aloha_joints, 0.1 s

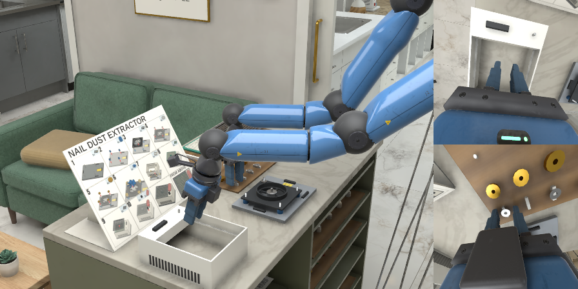R joints 15 22 68 0 -90 39, 550 -339 28, -1 0 -100, -81 -59 0, 32. L joints -13 45 45 9 -74 152, 716 34 131, 24 -20 -95, -64 -77 0, 24. Torso joints 829. Base. Camera 803 1247 864, -11 -91 -40, -99 13 -2
[-0.229, 0.785, 0.778, 0.150, -1.284, 2.655, 0.25, 0.258, 0.385, 1.178, 0.002, -1.570, 0.687, 0.34, 0.829, 0.000, 0.000, 0.000]

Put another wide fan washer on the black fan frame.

[-0.229, 0.784, 0.779, 0.150, -1.284, 2.655, 0.25, 0.258, 0.383, 1.179, 0.002, -1.569, 0.687, 0.09, 0.829, 0.000, 0.000, 0.000]
